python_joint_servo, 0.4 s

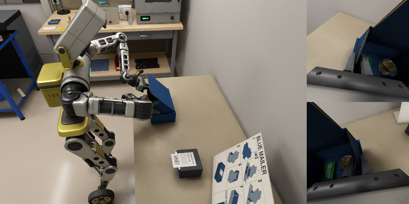R joints 89 19 -126 121 15 -92 129, 457 -76 104, 86 -6 -50, -9 -100 -4, 19. L joints 87 39 -126 126 1 -76 119, 471 136 104, 86 -6 -50, -4 -100 5, 19. Torso joints 444. Base. Camera 267 -887 945, 15 72 -68, 98 -20 0
right.servo_j([1.549, 0.331, -2.201, 2.107, 0.257, -1.598, 2.255])
right.gripper.move(0.019)
left.servo_j([1.526, 0.679, -2.203, 2.191, 0.017, -1.334, 2.070])
left.gripper.move(0.019)
torso.move(0.444)
base.move(0.000, 0.000, 0.000)

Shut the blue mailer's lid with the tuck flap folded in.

right.servo_j([1.575, 0.353, -2.171, 2.148, 0.314, -1.589, 2.229])
right.gripper.move(0.018)
left.servo_j([1.559, 0.689, -2.182, 2.224, 0.100, -1.339, 2.040])
left.gripper.move(0.018)
